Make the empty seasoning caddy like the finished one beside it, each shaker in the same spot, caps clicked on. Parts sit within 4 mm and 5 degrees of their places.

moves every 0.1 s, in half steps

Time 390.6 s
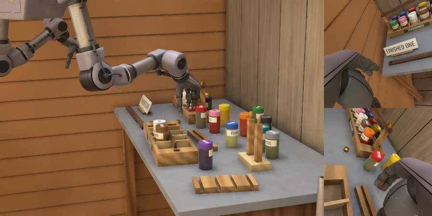C513 R523608709499600500554500584062t515508624i524586626m505585625r489540566l473538559e444563639 L401576800500600500428500431096t515512623i526395624m505394625r484394622l460398603e332562732

R581512567500494497500
R581510564499494499500
R582510565500496497500
R579510562500496497500
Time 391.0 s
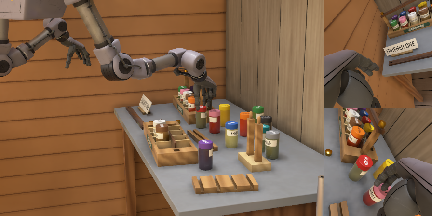C513 R541610723499600500550500586062t515508624i524586626m505585625r489540566l473538559e460558657 L401576800500600500428500431096t515512623i526395624m505394625r484394622l460398603e332562732

R574512559501494499500
R563510551
R545506535500498497500
R524506519
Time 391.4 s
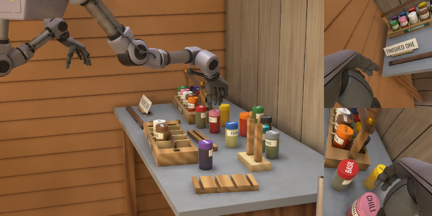C513 R552611732499600500548500588062t515508624i524586626m505585625r489540566l473538559e473548671 L401576800500600500428500431096t515512623i526395624m505394625r484394622l460398603e332562732

hold
R501502501
hold
hold
R500516500500504500500t500503500i500498500m500497500
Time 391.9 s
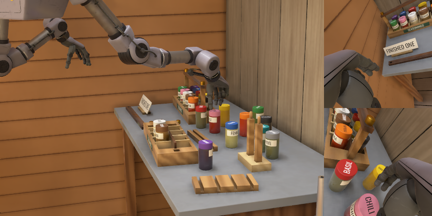C513 R553612733500600500548500588062t515508624i524586626m505585625r489540566l473538559e474547672 L401576800500600500428500431096t515512623i526395624m505394625r484394622l460398603e331562732

R500532500500510500500t500505500i500497500m500495500
R500540500500510500500i500497500m500495500
R500538500t500504500i500496500m500495500
R501528499t500504500i500496500m500495500
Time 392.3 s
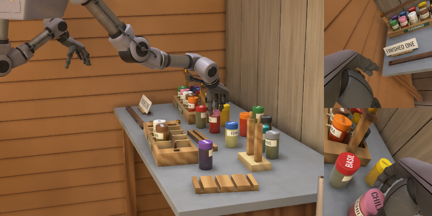C513 R553619733500600500553500585052t515513625i524582626m505580625r489540566l473538559e475545675 L400576800500600500428500431096t515512623i526395624m505394625r484394622l460398603e331562732

R500520500t500504500i500496500m500495500
Rt500504500i500495500m500495500
Rt500504500i499495500m500495500
Rt500499500i499494500m500501500
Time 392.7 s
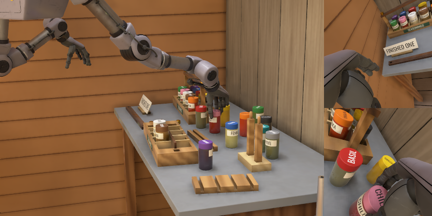C513 R553622733500600500553500585044t515516625i523576626m505575626r489540566l473538559e476544676 L401576800500600500428500431096t515512623i526395624m505394625r484394622l460398603e331562732

Ri499494500m500501500
Rt500506499i500497499m500497499
Rt501517497i500495498m500492498r500500498l500500498
Rt502525495i499491498m500489497r500500497
Rt502524495i499488498m500489497r500500497l500500498
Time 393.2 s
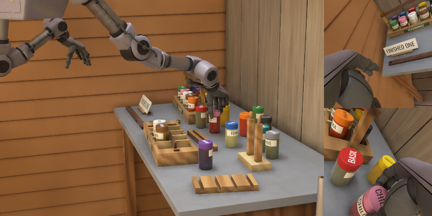C513 R553622733500600500553500585041t515518624i523574625m505574625r489540564l473538558e476544676 L401576800500600500428500431096t515512623i526395624m505394625r484394622l460398603e331562732

Rm500488497r500500497l500500498
Rt502523495r500500497l500500498
Rr500500497l500500498
R501500501r500501497l500500498
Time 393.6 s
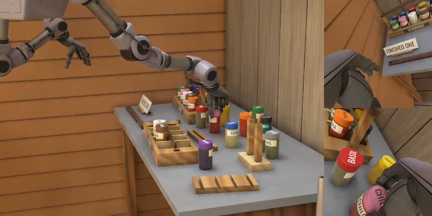C513 R553622733500600500553500585040t515518624i523574626m505573625r489540561l473538556e476544676 L401576800500600500428500431096t515512623i526395624m505394625r484394622l460398603e331562732

hold
Rr500501498l500501498
hold
Rr500501498l500501498
R496492499
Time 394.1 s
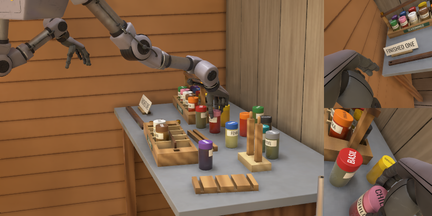C513 R553622733500600500553500585040t515518624i523574626m505573625r488542557l473539552e476544676 L401576800500600500428500431096t515512623i526395624m505394625r484394622l460398603e331562732

R490480496
R473470487500502500500r500501499l500501499
R451462475
R427460465500502500500
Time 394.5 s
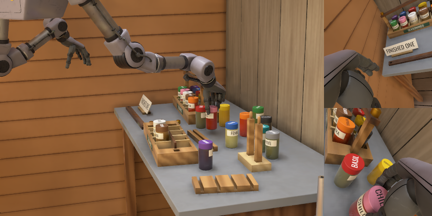C513 R548616730500600500553500585040t515518624i523574626m505573625r488543555l472540551e468552669 L401576800500600500428500431096t515512623i526395624m505394625r484394622l460398603e331562732

R413460456500504500500
R406460454
R405460453500504503500
R409460454
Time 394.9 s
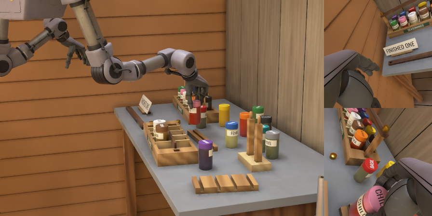C513 R529607721501600500556499583040t515518624i523573626m505573625r488543555l472540551e450562655 L400576800500600500428500431096t515512623i526395624m505394625r484394622l460398603e331562732

R409460454499502501500
R408462456499502501500
R406462454499504501500
R406462454500504503500
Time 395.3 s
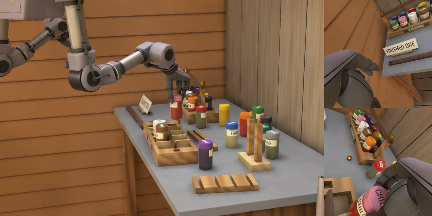C513 R510599711501600500558500582040t515518624i523573626m505573625r488543555l472540551e431565646 L401576800500600500428500431096t515512623i526395624m505394625r484394622l460398603e331562732

R412464457
R429470463499502501500
R448478475
R469488485
